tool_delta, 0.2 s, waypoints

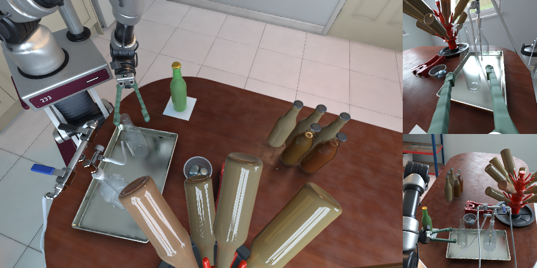R -213 607 412, 20 30 -93, -98 -1 -22, 80. Camera 732, 2 86 51, 100 -3 0

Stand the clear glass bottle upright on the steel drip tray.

R504500481499500500500
